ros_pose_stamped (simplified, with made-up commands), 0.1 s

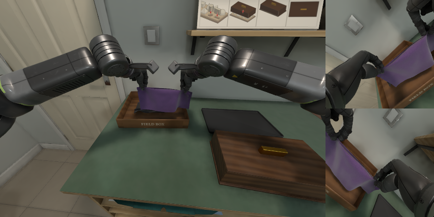R 620 -95 203, 32 -1 -95, 93 20 31, 0, tips 17 33 125, 26 47 125, 6 46 125, -10 43 56, -22 42 51. L 620 94 206, 33 0 -95, -92 21 -32, 0, tips 17 -46 125, 24 -61 125, 9 -59 126, -10 -43 56, -22 -41 51. Base. Head 0 26. Camera 176 3 411, 81 0 -59, 0 -100 0
right_pose: {position: {x: 0.6200, y: -0.0954, z: 0.2025}, orientation: {x: 0.626, y: 0.763, z: 0.098, w: 0.126}}
right_gripper: {position: 0.0000}
right_thumb: {thumb_x: 0.0167, thumb_y: 0.0333, thumb_z: 0.1246}
right_index: {index_x: 0.0262, index_y: 0.0473, index_z: 0.1248}
right_middle: {middle_x: 0.0058, middle_y: 0.0464, middle_z: 0.1254}
right_ring: {ring_x: -0.0102, ring_y: 0.0432, ring_z: 0.0561}
right_little: {little_x: -0.0217, little_y: 0.0416, little_z: 0.0507}
left_pose: {position: {x: 0.6204, y: 0.0938, z: 0.2057}, orientation: {x: -0.621, y: 0.767, z: -0.106, w: 0.127}}
left_gripper: {position: 0.0000}
left_thumb: {thumb_x: 0.0173, thumb_y: -0.0463, thumb_z: 0.1248}
left_index: {index_x: 0.0242, index_y: -0.0614, index_z: 0.1254}
left_middle: {middle_x: 0.0093, middle_y: -0.0589, middle_z: 0.1264}
left_ring: {ring_x: -0.0101, ring_y: -0.0426, ring_z: 0.0561}
left_little: {little_x: -0.0218, little_y: -0.0414, little_z: 0.0512}
base: {forward: 0.0000, left: 0.0000, turn_left: 0.000}
head: {pan: 0.001, tilt: 0.449}

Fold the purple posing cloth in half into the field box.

right_pose: {position: {x: 0.6205, y: -0.0965, z: 0.2021}, orientation: {x: 0.627, y: 0.763, z: 0.099, w: 0.125}}
right_thumb: {thumb_x: 0.0187, thumb_y: 0.0653, thumb_z: 0.1103}
right_index: {index_x: 0.0189, index_y: 0.0349, index_z: 0.1190}
right_middle: {middle_x: 0.0043, middle_y: 0.0318, middle_z: 0.1162}
right_ring: {ring_x: -0.0103, ring_y: 0.0434, ring_z: 0.0559}
right_little: {little_x: -0.0212, little_y: 0.0417, little_z: 0.0505}
left_pose: {position: {x: 0.6208, y: 0.0931, z: 0.2055}, orientation: {x: -0.621, y: 0.767, z: -0.104, w: 0.128}}
left_thumb: {thumb_x: 0.0188, thumb_y: -0.0785, thumb_z: 0.1086}
left_index: {index_x: 0.0214, index_y: -0.0460, index_z: 0.1195}
left_middle: {middle_x: 0.0053, middle_y: -0.0404, middle_z: 0.1168}
left_ring: {ring_x: -0.0104, ring_y: -0.0421, ring_z: 0.0563}
left_little: {little_x: -0.0210, little_y: -0.0407, little_z: 0.0514}
base: {forward: 0.0017, left: 0.0320, turn_left: 0.004}
